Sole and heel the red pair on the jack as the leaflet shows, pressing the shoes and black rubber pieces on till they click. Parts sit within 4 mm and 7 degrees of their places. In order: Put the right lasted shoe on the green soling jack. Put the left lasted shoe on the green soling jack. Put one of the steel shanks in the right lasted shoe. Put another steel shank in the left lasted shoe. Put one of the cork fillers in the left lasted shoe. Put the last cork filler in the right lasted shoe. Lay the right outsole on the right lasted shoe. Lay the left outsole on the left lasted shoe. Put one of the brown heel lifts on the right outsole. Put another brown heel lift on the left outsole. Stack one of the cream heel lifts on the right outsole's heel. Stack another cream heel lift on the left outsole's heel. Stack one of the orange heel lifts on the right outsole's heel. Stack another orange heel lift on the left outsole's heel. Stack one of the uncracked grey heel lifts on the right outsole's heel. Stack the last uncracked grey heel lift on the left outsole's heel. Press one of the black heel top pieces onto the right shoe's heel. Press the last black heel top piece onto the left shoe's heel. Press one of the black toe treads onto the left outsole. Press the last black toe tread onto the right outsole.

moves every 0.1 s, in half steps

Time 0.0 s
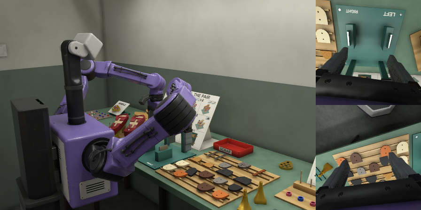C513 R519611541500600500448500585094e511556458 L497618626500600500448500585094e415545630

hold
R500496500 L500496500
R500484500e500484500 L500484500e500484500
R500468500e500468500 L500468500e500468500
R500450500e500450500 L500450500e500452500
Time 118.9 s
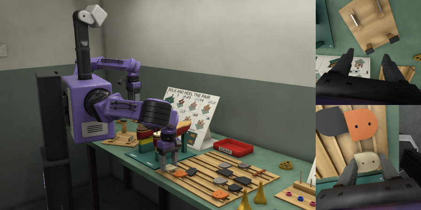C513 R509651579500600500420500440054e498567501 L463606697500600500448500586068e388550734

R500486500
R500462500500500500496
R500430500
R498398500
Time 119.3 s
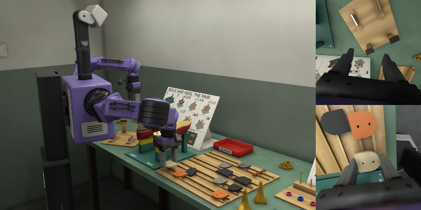C513 R509645579500600500420500440054e497566500 L464606697500600500448500586068e388550734

R498376504
R493366509
R490362517e496464504
R484364527e505452516
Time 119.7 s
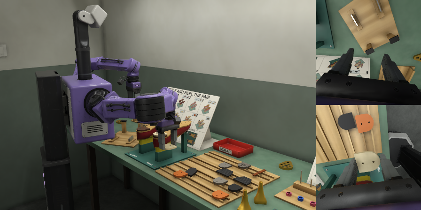C513 R508624581500600500420500440054e494562498 L463606697500600500448500586068e388550734

R472378546
R458400571500498500500
R446432594
R436462611
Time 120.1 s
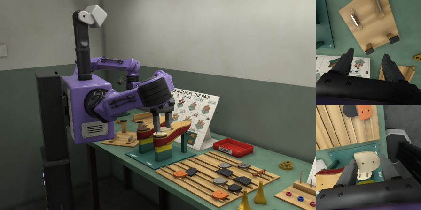C513 R502609591501600500420500440054e498550506 L463606697500600500448500586068e388550734

R431484621500498502500
R427496624e544428638
R427500624502498502500e536442646
R427502626e526452647
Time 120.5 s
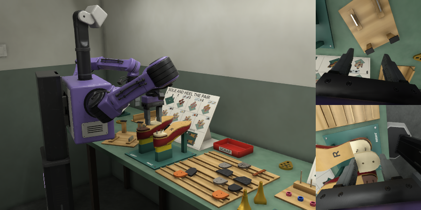C513 R492608610500600499421499439054e504537527 L464606697500600500448500586068e388550734

R427502626e515458650
R427502626502498500500e505466649
R434512611
R448530586
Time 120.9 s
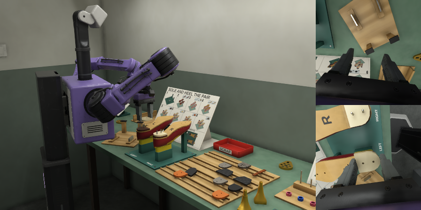C513 R481608628500600499421500438054e506531550 L463606697500600500448500586068e388550734

R467536555502498502500
R481530529
R493516511
R498506504502500500500
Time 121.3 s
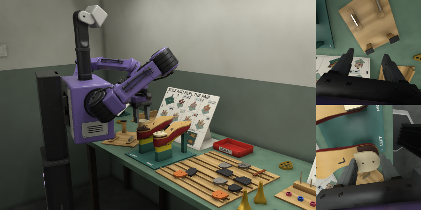C513 R478613634500600499422499438054e506531559 L464606697500600500448500586068e388550734

R498502500
hold
hold
R502506498
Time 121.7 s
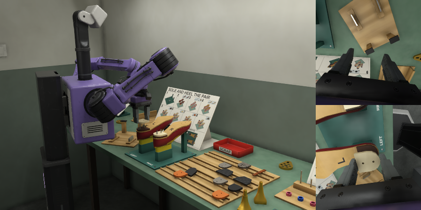C513 R478613634500600500422500438054e506531559 L463606697500600500448500586068e388550734

R504510498
R502514498
R502514500
R500514500
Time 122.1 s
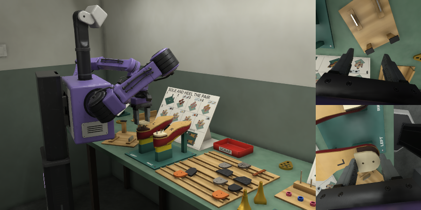C513 R478615633500600500422500438054e506532559 L463606697500600500448500586068e388550734

R500514500
hold
hold
hold
hold
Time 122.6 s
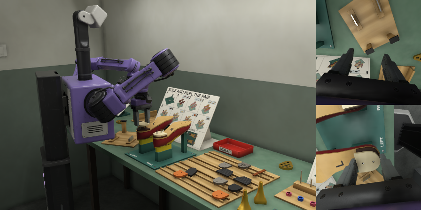C513 R478616633500600500422500438054e507533560 L463606697500600500448500586068e388550734

R500518500
R500534500e511518509
R500536500
R500524500500500500510
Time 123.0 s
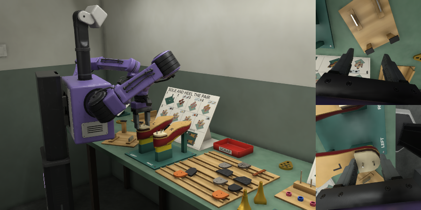C513 R478620633500600500422500438054e508535561 L463606697500600500448500586068e388550734

R500510500500500500508
hold
hold
R500496500
R502472498
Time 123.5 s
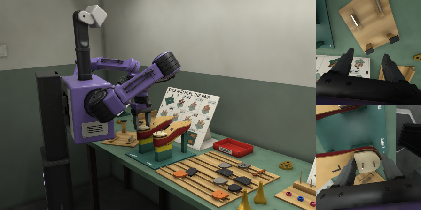C513 R478621633500600500422500438062e508535561 L463606697500600500448500586068e388550734

R504446494500502500500
R519428471502512500497
R537426445500522500500e486474410
R556446414500534500500e488488381
